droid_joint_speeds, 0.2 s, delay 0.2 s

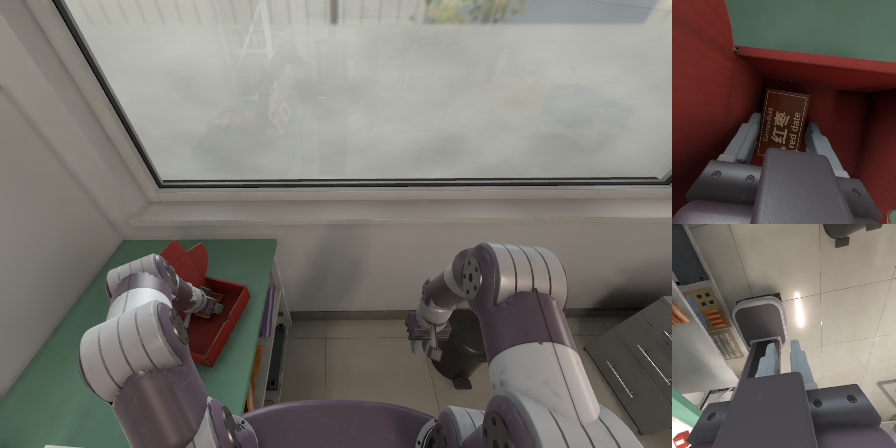R joints 7 -4 73 90 -1 28 -7, 313 -223 135, -11 1 -99, 1 -100 -1, 20. L joints 34 48 49 60 87 8 -136, 488 443 28, 39 10 -91, -24 -95 -21, 65. Torso joints 791. Base. Camera 25 2 871, 72 0 -69, 1 -100 0

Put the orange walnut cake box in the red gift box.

[0.00, 0.00, 0.00, 0.00, 0.00, 0.00, 0.01, 0.79, 0.20, 0.16, -1.90, 1.78, -1.70, 0.45, 1.77, 0.31, 0.000, 0.000, 0.000, 0.00]
